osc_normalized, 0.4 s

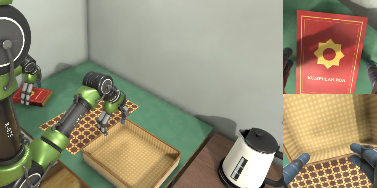R 462 -188 118, 0 0 -100, -99 17 0, 72, tips 0 -45 146, 12 44 147, -12 44 147. L 423 312 27, -7 12 -99, 86 51 0, 126, tips 0 75 145, 12 -74 147, -12 -74 146. Base. Camera -72 -659 806, 67 45 -59, 62 -78 10

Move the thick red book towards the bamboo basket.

[0.000, 0.000, 0.000, 0.000, 0.000, 0.000, -0.16, 0.000, 0.000, 0.000, 0.000, 0.000, 0.000, 0.000, 0.000, 0.000, -0.004, 0.003, -0.010, 0.000, 0.000, 0.000, -1.00, 0.000, -0.029, 0.000, 0.000, 0.027, 0.002, 0.000, 0.028, 0.000, 0.000, 0.000, 0.000]
